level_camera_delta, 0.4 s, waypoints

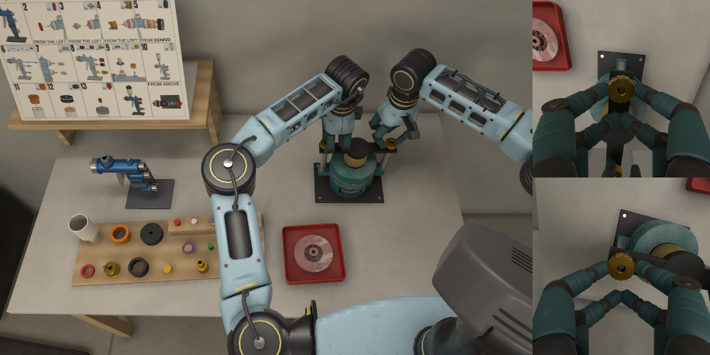R 264 828 575, 0 100 0, -98 0 -22, 23, tips 18 -19 130, 19 20 131, -19 5 126, -19 -6 126. L 130 827 562, 0 100 0, -5 0 100, 23, tips 18 19 130, 19 -20 131, -19 -6 127, -19 4 127. Base. Camera 1032, -4 87 49, 100 4 0

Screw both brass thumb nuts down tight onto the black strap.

R519500493500635499486t500519492i500470486m500488492r500512492 L490500482500634500486t500483493i500530486m500517490r500484490
